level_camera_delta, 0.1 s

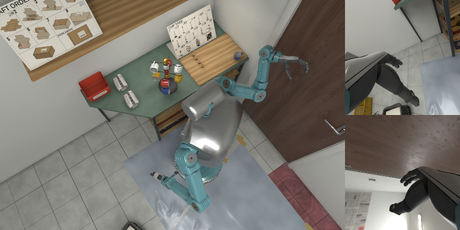R 677 1228 714, 35 23 -91, 85 -48 21, 69, tips 15 5 124, 24 89 125, 6 89 125. L -153 1852 215, 0 100 0, 90 0 -45, 96, tips 15 12 123, 21 -106 124, 4 -106 125. Base. Camera 2586, -3 93 36, 100 3 0

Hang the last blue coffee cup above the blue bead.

R500519536507483499500t500500500i500500500m500500500 L500500500i500500500m500500500 B500500500
